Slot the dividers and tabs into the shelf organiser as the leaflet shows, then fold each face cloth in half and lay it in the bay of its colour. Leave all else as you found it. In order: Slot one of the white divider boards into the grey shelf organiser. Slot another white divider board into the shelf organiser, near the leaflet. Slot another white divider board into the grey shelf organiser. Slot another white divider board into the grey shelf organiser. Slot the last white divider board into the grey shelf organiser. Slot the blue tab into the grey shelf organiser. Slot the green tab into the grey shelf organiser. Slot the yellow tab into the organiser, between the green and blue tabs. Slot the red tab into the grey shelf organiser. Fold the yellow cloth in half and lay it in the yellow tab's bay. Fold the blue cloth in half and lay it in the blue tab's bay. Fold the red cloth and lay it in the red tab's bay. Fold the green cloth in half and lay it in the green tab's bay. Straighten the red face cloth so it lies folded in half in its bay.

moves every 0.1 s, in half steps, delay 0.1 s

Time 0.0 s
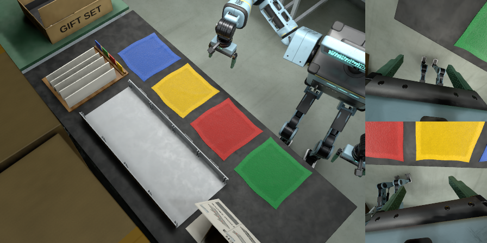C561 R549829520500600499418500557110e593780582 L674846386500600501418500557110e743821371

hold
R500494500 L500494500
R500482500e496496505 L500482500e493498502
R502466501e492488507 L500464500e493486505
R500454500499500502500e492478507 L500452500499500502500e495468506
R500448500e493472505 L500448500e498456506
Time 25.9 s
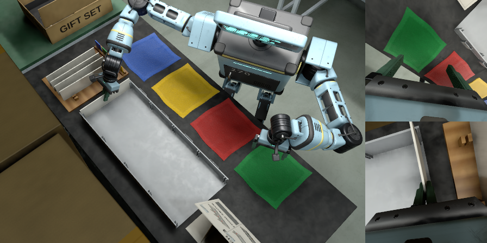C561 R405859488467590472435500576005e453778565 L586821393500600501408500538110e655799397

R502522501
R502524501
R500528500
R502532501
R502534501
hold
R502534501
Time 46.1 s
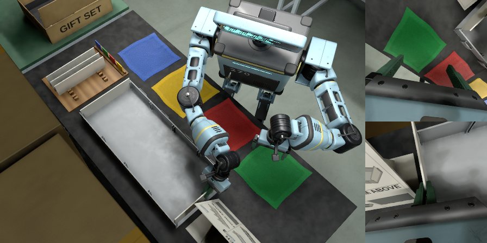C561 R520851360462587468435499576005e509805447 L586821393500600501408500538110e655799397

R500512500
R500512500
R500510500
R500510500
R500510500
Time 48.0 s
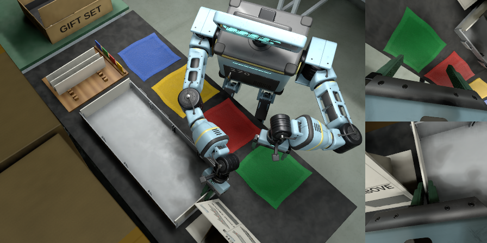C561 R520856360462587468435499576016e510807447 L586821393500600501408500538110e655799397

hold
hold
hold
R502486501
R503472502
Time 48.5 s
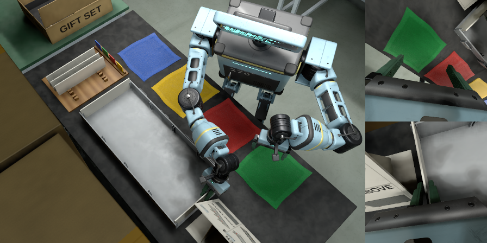C561 R520856360462587468435499576016e509807447 L586821393500600501408500538110e655799397

R503456502
R501446506
R494442518e470466502
R481446531500500500504e450474512
R458460551e422490525
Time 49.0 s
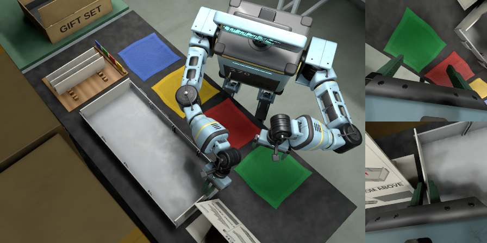C561 R519843363462587468435499576017e503800448 L586821393500600501408500538110e655799397

R440476567e401502539
R428490576500502500500e398510549
R425496576e404510554
R428500576e412508560
R427504577e418510565
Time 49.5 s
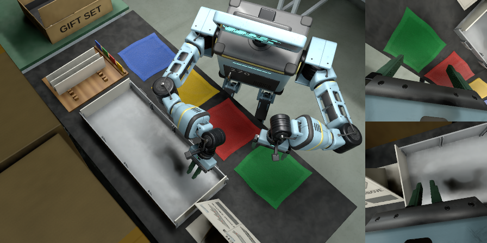C561 R503838382462587468435500576020e476802462 L586821393500600501408500538110e655799397

R426500574e423504569
R425502576
R427500577
R427500577
R427502577e445496586
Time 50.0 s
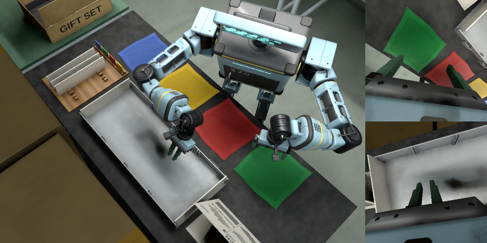C561 R484838403463587468435500576020e457804483 L586821393500600501408500538110e655799397

R426500574e451490588
R426500574
R428500576
R428500576
R428500576
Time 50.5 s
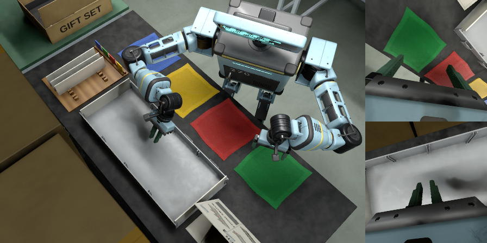C561 R464838424463587468435500576020e446802509 L586821393500600501408500538110e655799397

R428500576
R428500576502500501500
R428500576
R428500576
R427500577
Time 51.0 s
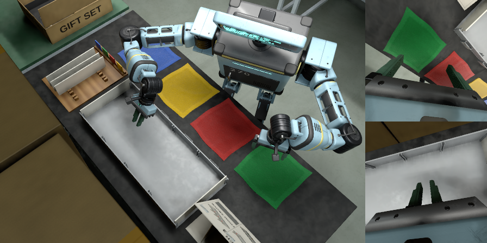C561 R445838445463587469435499576020e444798537 L586821393500600501408500538110e655799397

R427500577
R428500576
R428500576503502500500
R428500576
R428500576e528482565
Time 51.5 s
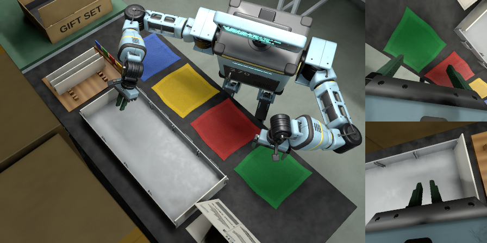C561 R425838466463588470436499577020e450790560 L586821393500600501408500538110e655799397

R428500576e528490558
R428500576
R429502577
R429500577
R429500577501500498500
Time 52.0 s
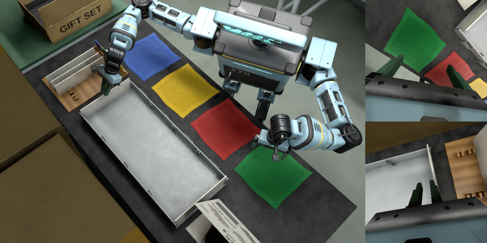C561 R406838487463588469436500577020e458787574 L586821393500600501408500538110e655799397

R428500576
R428500576
R428502576e507506511
R429504574e502508504
R429508574e498508499
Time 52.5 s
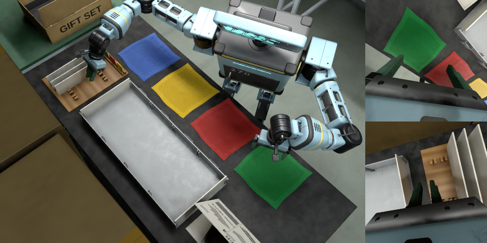C561 R386839508463588469436500577020e460787578 L586821393500600501408500538110e655799397

R434510571e495506493
R442512561e490512490
R458522543e490510490
R475530526
R487534513503500500500
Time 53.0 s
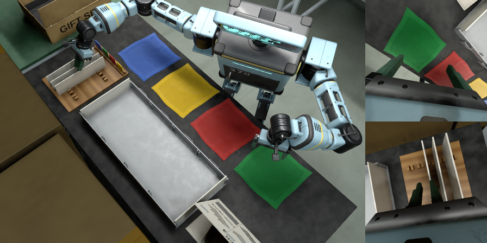C561 R371843524463588469436500577020e459789576 L586821393500600500408500538110e655799397

R496528505
R501518498
hold
hold
hold
